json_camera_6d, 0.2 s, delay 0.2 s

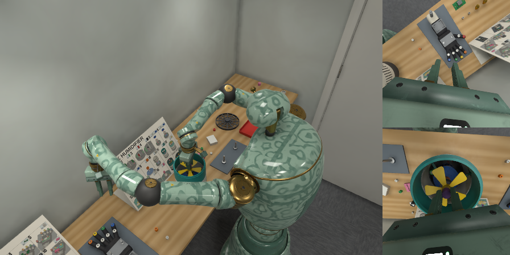R -8 181 1309, 5 71 70, -36 66 -65, 20. L -346 264 1097, 7 91 41, -100 9 -3, 28. Base. Camera 1251, -6 -72 -69
{"right": {"position": [-0.008, 0.181, 1.309], "rotation": [0.931, 0.223, -0.288, -0.361, 0.664, -0.655], "gripper": 0.020}, "left": {"position": [-0.346, 0.264, 1.097], "rotation": [0.062, 0.403, -0.913, -0.995, 0.092, -0.027], "gripper": 0.028}, "base": [0.000, 0.000, 0.000]}

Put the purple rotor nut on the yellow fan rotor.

{"right": {"position": [-0.005, 0.181, 1.313], "rotation": [0.931, 0.224, -0.288, -0.361, 0.665, -0.654], "gripper": 0.000}, "left": {"position": [-0.347, 0.264, 1.098], "rotation": [0.062, 0.402, -0.913, -0.995, 0.092, -0.027], "gripper": 0.028}, "base": [0.000, 0.000, 0.000]}
